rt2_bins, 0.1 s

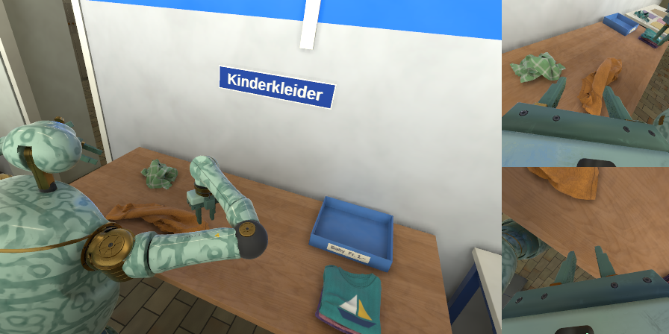R 422 -271 997, 4 3 -100, 83 -56 1, 36. L 462 290 1057, 53 -69 -50, -80 -60 -1, 70. Base. Camera -220 -705 1665, 79 34 -51, 43 -90 6

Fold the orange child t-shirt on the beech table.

0 131 129 125 128 128 137 172 132 123 125 135 132 122 102 128 128 128
